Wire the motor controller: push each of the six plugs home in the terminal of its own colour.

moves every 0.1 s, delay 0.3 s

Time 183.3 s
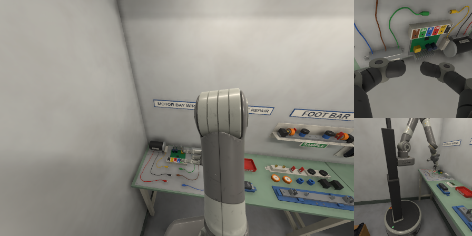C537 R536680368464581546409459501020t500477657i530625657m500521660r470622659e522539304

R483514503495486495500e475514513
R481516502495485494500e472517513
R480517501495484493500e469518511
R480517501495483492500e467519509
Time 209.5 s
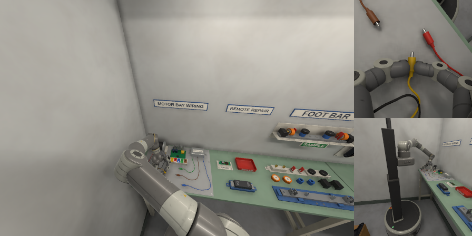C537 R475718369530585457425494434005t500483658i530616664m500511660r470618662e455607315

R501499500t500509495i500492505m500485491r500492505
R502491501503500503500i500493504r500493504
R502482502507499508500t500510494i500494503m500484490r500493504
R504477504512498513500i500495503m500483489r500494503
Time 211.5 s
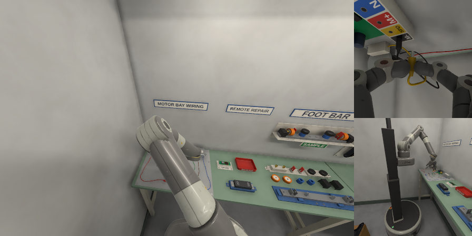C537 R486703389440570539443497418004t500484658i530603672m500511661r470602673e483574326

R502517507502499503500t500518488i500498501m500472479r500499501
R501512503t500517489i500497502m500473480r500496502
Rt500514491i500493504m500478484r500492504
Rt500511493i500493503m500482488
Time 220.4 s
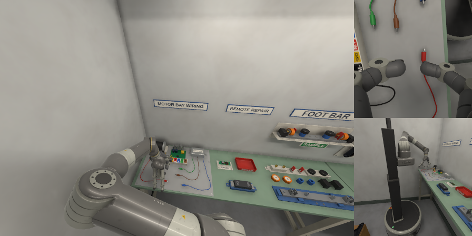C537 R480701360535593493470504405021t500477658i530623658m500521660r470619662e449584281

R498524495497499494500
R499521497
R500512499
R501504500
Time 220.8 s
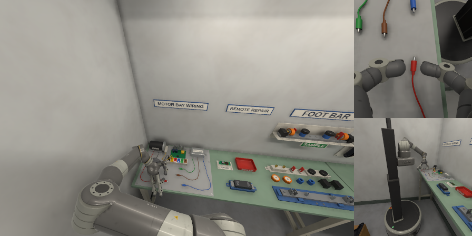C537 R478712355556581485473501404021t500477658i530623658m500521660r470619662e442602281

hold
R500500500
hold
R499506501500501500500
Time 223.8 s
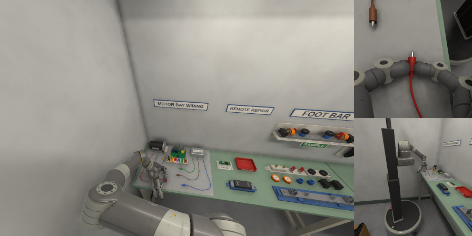C537 R478723355556581484471501404005t500484657i530612667m500512660r470610669e441611285

R501492500t500510494i500492505m500483489r500501499
R501498500i500494503r500503498
hold
hold
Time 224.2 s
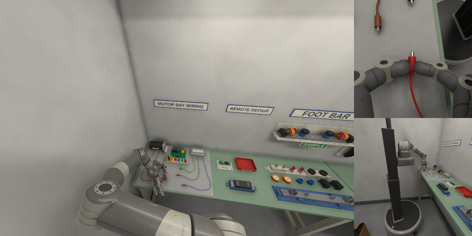C537 R478718355556581484471501404005t500484658i530603673m500511661r470604673e441607284

R501490502502501504500i500498500r500505497
R503480504504502508500
R506476509506502514500t500511493i500497501m500482488
R508478513508503519500t500510494m500484489
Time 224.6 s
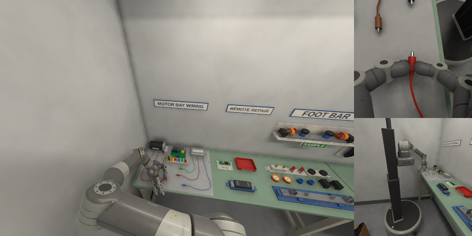C537 R478717355555582484471501404005t500484658i530598675m500512661r470603673e442607284

R509482516510503522500t500511493m500482488
R510486517510503523500t500510494m500484489e521458510
R511488518510504523500t500511494m500482488
R511491518511504523500t500513492m500479485
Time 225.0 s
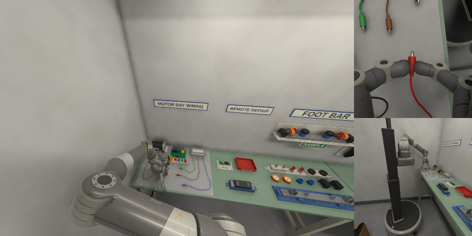C537 R480708360534594491467504406005t500484658i530595676m500512661r470607671e446592283

R511494517511503523500t500515490m500476482
R511495517510503523500t500517489m500473480
R510496517510503523500t500519487m500470476e540475537
R510498518511503523500t500521485m500468473e538485539
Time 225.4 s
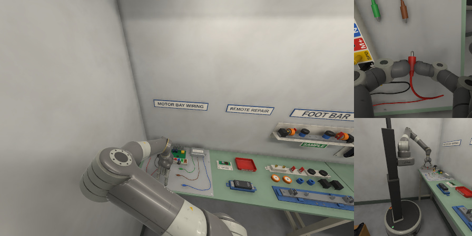C537 R484704368500600506460506409005t500484658i530594676m500511661r470607671e457574290

R510499518511503524500e536496543
R510500519511503524500t500522485m500466473e534506546
R510502521511503523500e530516548
R510504521510503522500e532523550
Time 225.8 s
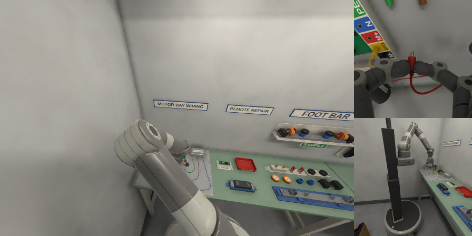C537 R488702376467592523453505412005t500484658i530594676m500512660r470607671e474563305

R510505521509502521500e537526550
R510507522509502520500
R509510521507501515500
R508513520504500509500
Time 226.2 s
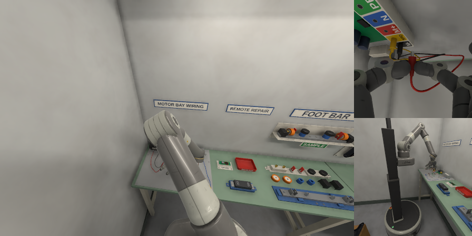C537 R492703385442572538447502415004t500484658i530594676m500512661r470607671e488568325

R505516515t500520487i500499501m500468476
R503516509501500502500t500517489i500495502m500473480r500497502
R501511504t500514492i500493503m500477485r500496502
Rt500511494i500496501m500482488r500498501
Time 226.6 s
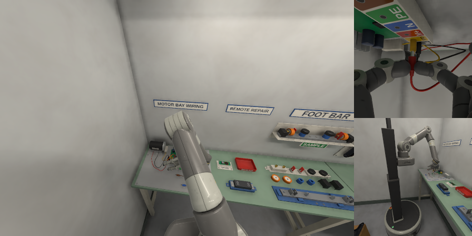C537 R496707395431557545445499416004t500484658i530594676m500512661r470607671e502579341

Ri500501500r500501499
Ri500504498r500499500
hold
R500502499i500503499r500497502
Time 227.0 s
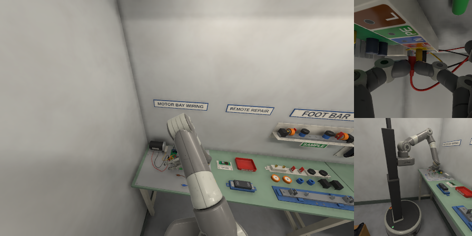C537 R496711396431556545445499416004t500484658i530589679m500512661r470604673e504584345

R501504498i500502499r500496502
R501505499
R501505500r500499500
R500504500500499500500r500499500
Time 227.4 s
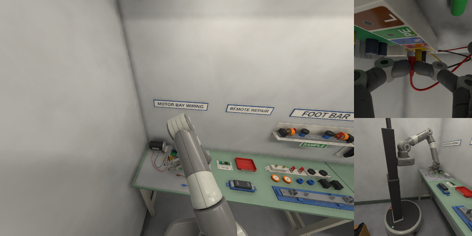C537 R496712396431556545445499416004t500484658i530593677m500512661r470603673e504585345

R499503499r500498501
Rt500512493i500501500m500480487r500497501
R499502500t500514491m500477484r500497501
R500502501t500516490m500474481
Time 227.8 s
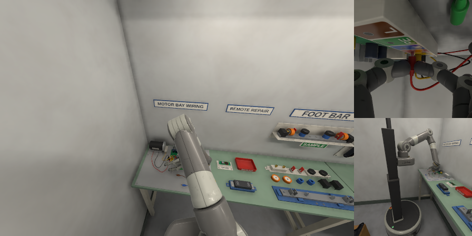C537 R497713396430556545446499416004t500484658i530594676m500512661r470599674e504586346

R501503501t500518488m500471478r500498501
R501503500t500520486m500468475
Rt500522484m500466471
R500503499
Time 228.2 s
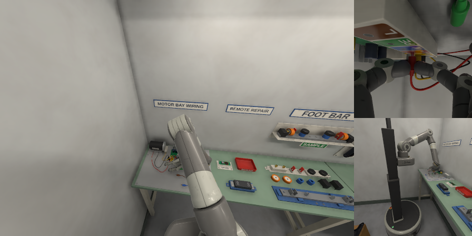C537 R497714396430556545446500416004t500484658i530595676m500512661r470596676e504587346

hold
Rm500466472
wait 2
R500501500t500514492m500477485
R500500500t500502499m500495498
Rt500499500m500501500
R500499500t500497500m500503500
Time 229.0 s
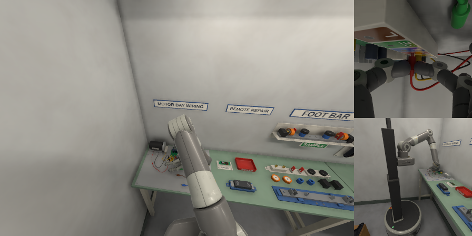C537 R497714396430556545446500416004t500484658i530595676m500512661r470595676e505587346

R500497500t500496500m500504500
R499495500t500493500i500505497m500507500r500505497
R497494502t500496499i500517491m500506499r500517491
R495493504t500498499i500523486m500504499r500517491
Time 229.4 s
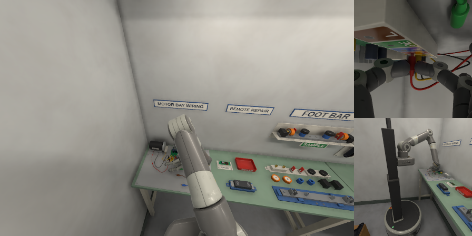C537 R497714396430556545446499416007t500483658i530595676m500513661r470595676e504587346

R496495503i500519488m500501499r500516490
Rt500501500i500514490r500513490
Ri500508493r500511491
Ri500505496r500509493
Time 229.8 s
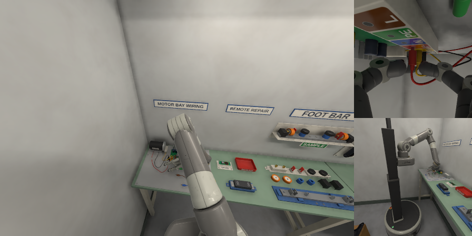C537 R495711397430556545446499416018t500478658i530609669m500519661r470608670e504585345

Rt500504500i500503497m500496500r500506495
R501500500t500505500m500495500
Rm500495500
R502500500t500504500m500495500
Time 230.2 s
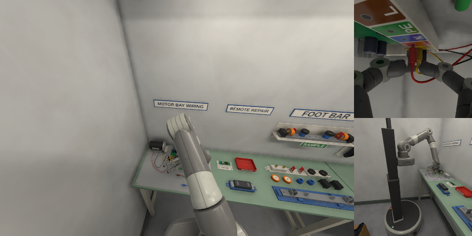C537 R495711397430556545446499416017t500479658i530620661m500519660r470622659e504584344

Rt500503500m500495500
Rt500503500m500495500
R500501500t500504500m500494500
Rt500503498i500503497m500494497r500502498
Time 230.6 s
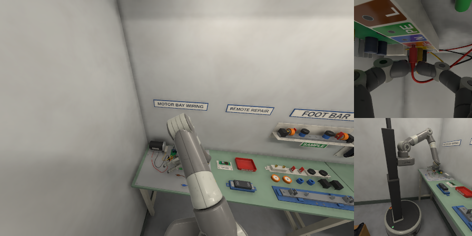C537 R496711397430556545446499416007t500483658i530621660m500514660r470622659e504584345

Rt500511493i500500499m500482488r500499501
R500503500t500518488i500497502m500471478r500496504
R500504500t500522484i500494505m500465471r500493506
R500506500i500495504m500466472r500491507
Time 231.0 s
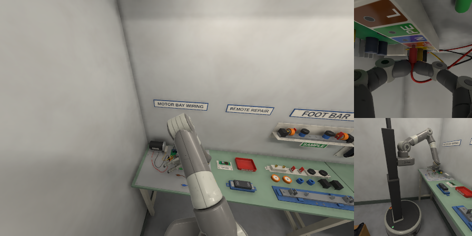C537 R496711397430556545446499416003t500485659i530621660m500511662r470622659e504584345

R501507500t500522485i500496503r500492506e497507502
R502508499i500496502m500467474r500493505
R502510498499501500500t500521486i500496502r500495503
R503509499i500498501r500495503
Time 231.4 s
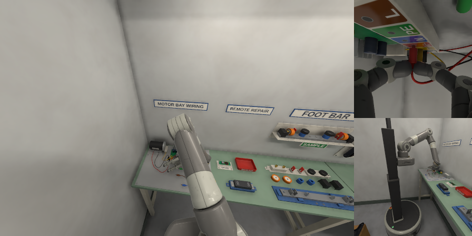C537 R495711398430556545446500416000t500487657i530613667m500509660r470616665e504585345

R503509498i500493504r500496503
Ri500492505r500495503
hold
Ri500496502r500500499
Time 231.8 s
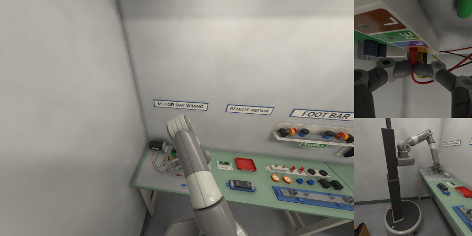C537 R495713398430555545446500416000t500487657i530608670m500509660r470608670e503587346

Rr500499500
R503509499t500520486m500467475
R502505499t500514491i500507496m500476483r500504498
R500501500t500501497i500516490m500495494r500514490
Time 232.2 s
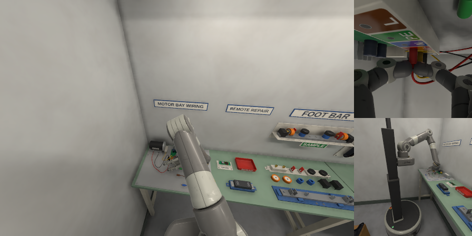C537 R495713398430555545446500416000t500487657i530601674m500509660r470603673e503587346

R500500500t500491501i500520486m500509500r500516489
R501498500t500490502i500519486m500512501r500515489
R503492499t500490502m500512502r500511491
R505487496t500495501m500507501r500506495
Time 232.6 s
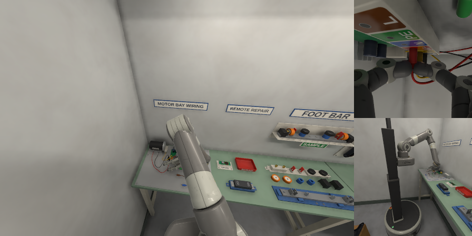C537 R495712398430556545446499416000t500487657i530606671m500510659r470608670e503586345

R507481490499500499500m500502500
R509476484498500498500m500499500r500503497
R508474474496500495500r500501498e489470476
R508477465493500491500t500501500r500501499
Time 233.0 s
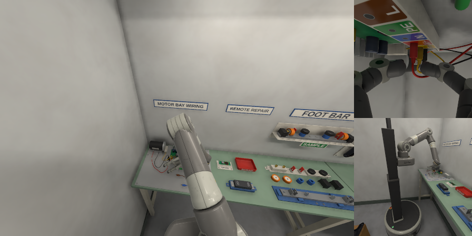C537 R496709397430556545445499416021t500477658i530625657m500522660r470623659e504583344

R506485459490500488500r500503497
R505496457489501486500r500503497
R504513462489501486500r500504496
R502527469490500488500e470509488
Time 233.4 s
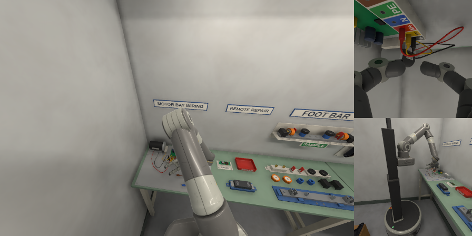C537 R500699386435564541445498417021t500477658i530625657m500521660r470621660e500570334

R501534481492500491500
R500533491495500493500
R501526496
R501518498499500499500
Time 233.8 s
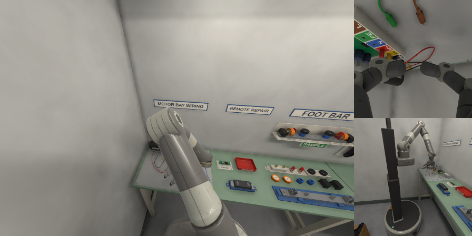C537 R502703369449581531444496418020t500477658i530625657m500521660r470622660e488565323

R501510499
hold
R499500500
hold
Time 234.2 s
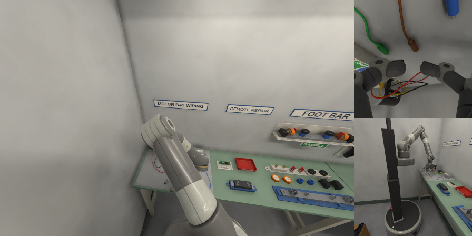C537 R502715366454585527443496418020t500477658i530625657m500521660r470622660e484574327

hold
hold
R500508500
R499515500
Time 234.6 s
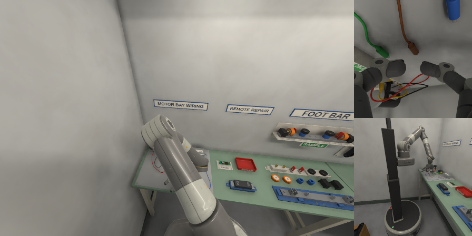C537 R502716366454585527443495418020t500477658i530625657m500521660r470622660e484575328

R500516500500501500500
R500512500
R500509499
R500508500
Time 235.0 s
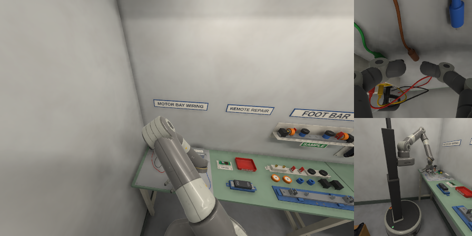C537 R502720366454585527443495418020t500477658i530625657m500521660r470622660e483578329

Re496507502
Ri500502498
Rt500499501
R500502499
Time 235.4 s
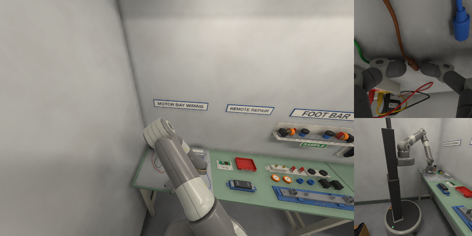C537 R502724367454585527443495418019t500478657i530625656m500521660r470622660e483581332

Rt500502501i500499501m500496500r500503497
Rt500504501m500495500
Rm500495500
Rt500503501m500495500
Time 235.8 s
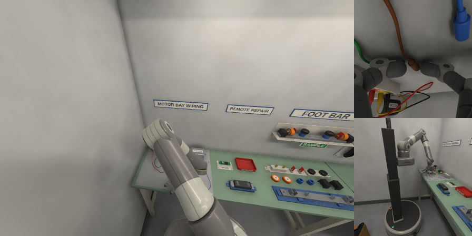C537 R502724367455585527443496418019t500478657i530626656m500521660r470622660e482582332

Rt500503501m500495500
Rm500495500
Rt500498500m500499499
Rt500506496i500497503m500488492r500502498
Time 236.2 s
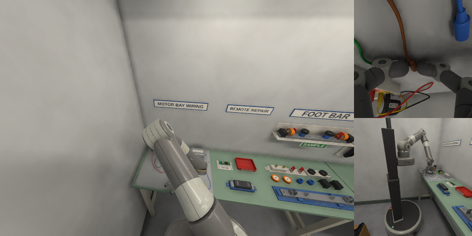C537 R502724366455585527443496418010t500482657i530626656m500515660r470621660e482582332

Rt500514491i500494506m500476483r500498501
R500502500t500520488i500490508m500470477r500495504
R500501500i500490508r500493505
R500499501t500521487i500489509m500468477r500495504
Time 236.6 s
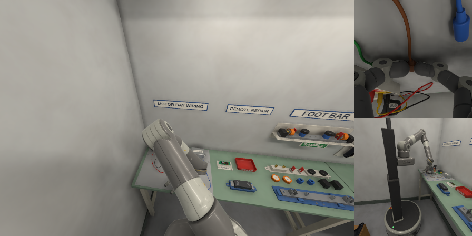C537 R502724366455585527443495418006t500483657i530625656m500512659r470620661e482582332

R500497502i500488510m500468476r500497502
R501493503i500488509m500467475r500499500
R501490502t500521486m500467474
R500487501
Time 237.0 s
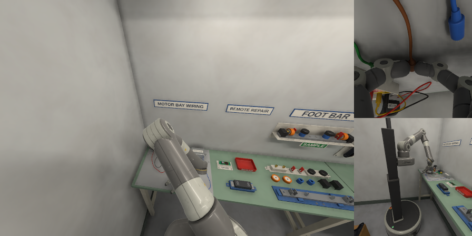C537 R502724366454585526443494418005t500484657i530620661m500512660r470609670e483582332

R500486501i500492505r500504498
R500491500t500518488i500492505m500471478r500504498
Rt500515490i500492505m500475482r500501499
R500500500t500512493i500492505m500480487r500497501
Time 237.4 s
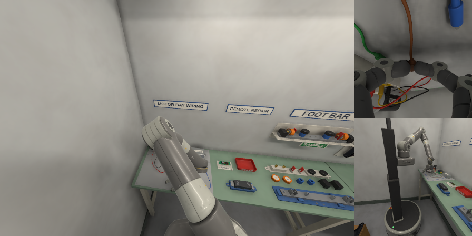C537 R502719366454585527443495418004t500484658i530609669m500512661r470603673e483578329

Rt500510494i500495503m500483489r500499500
R500499500500499499500i500499500r500505497
R500492501500498496500i500502498
R500485502500496492500
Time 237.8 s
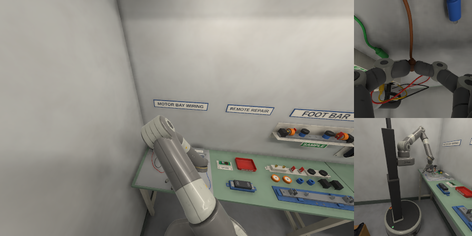C537 R502717366455585527443495418004t500484658i530600675m500512661r470600675e483576328

R501482503499493486500t500511493i500499500m500482488r500505497
R502482506498491481500i500496502e472488458
R502483509498490478500t500513491m500479485r500503498e468495457
R503485510498490477500t500515490i500496501m500476483e468503460
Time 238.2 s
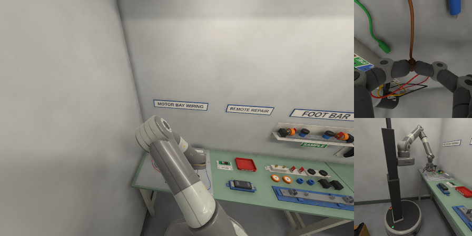C537 R502713367461589525447500416005t500484658i530601674m500511661r470605673e480572323

R503488511499490477500t500517489m500473480
R504491511499489476500t500519487i500498500m500470477
R504493512499489476500t500521485m500467473
R504494512499489476500
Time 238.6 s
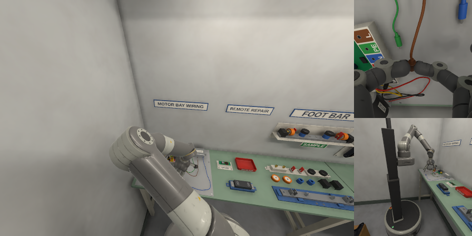C537 R504706370487598518462512408004t500484658i530595676m500512661r470606671e468569306

R504495512498489476500t500523485m500466473
R505497511498490476500
R505498511499490477500e473552478
R506499512499489477500
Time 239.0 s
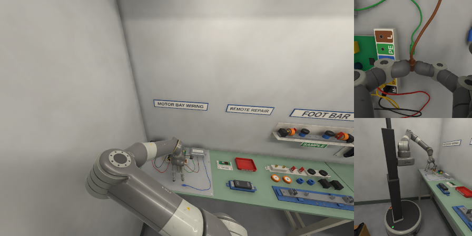C537 R507703375519597516484519403004t500484658i530594676m500512661r470606672e455580293

R506500512499489477500
R506502512499489477500
R507503513499489477500
R508504514499489477500
